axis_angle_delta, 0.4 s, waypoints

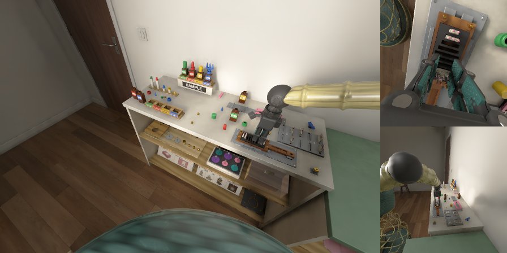R 641 -242 56, 1 0 -100, 94 -33 1, 27. Base. Head 10 45. Camera 130 13 592, 69 12 -71, 17 -99 0

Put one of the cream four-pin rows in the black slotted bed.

position: 0.0 0.0 -0.4; gripper: 1.9
base: 0.0 0.0 0.0
